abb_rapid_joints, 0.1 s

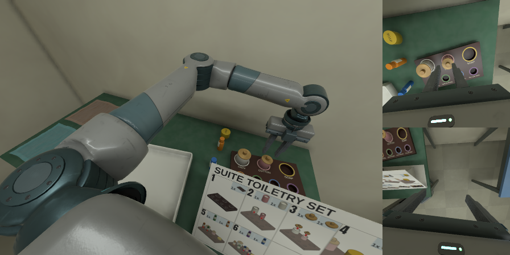R joints 20 129 -9 121 129 -83 18, 341 -497 373, 0 0 -100, 0 -100 0, 128. L joints 93 10 -95 93 -87 85 -85, 572 -54 126, 0 0 -100, 20 -98 0, 37. Torso joints 675. Base. Head 34 46. Camera 121 43 602, 57 40 -72, 57 -82 0
T_ROB_R: MoveAbsJ [19.9,129.2,-9.3,120.7,128.9,-83.3,18.0], vmax, fine, tool0;
T_ROB_R: g_MoveTo 128.0;
T_ROB_L: MoveAbsJ [93.2,9.6,-95.0,93.3,-87.4,85.2,-84.9], vmax, fine, tool0;
T_ROB_L: g_MoveTo 36.5;
Set_torso [675.5];
Set_base [0.0,0.0,0.0];
Set_head [34.4,45.8];

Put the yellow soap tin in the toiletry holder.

T_ROB_R: MoveAbsJ [19.8,129.2,-9.2,120.8,128.8,-83.2,18.1], vmax, fine, tool0;
T_ROB_L: MoveAbsJ [94.7,15.3,-94.9,94.7,-85.9,85.8,-89.3], vmax, fine, tool0;
T_ROB_L: g_MoveTo 42.8;
Set_base [0.0,-0.2,0.0];
Set_head [34.3,45.8];
